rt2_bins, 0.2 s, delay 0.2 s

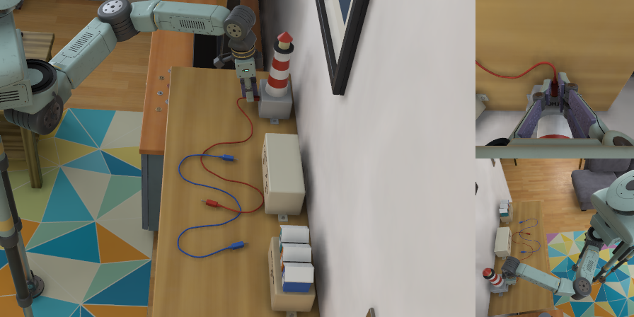R 817 10 48, 20 -6 -98, 29 96 1, 12. Base. Camera 208 -1338 1287, 28 64 -71, 94 -32 9

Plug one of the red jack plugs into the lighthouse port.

0 128 128 128 128 128 128 198 128 128 128
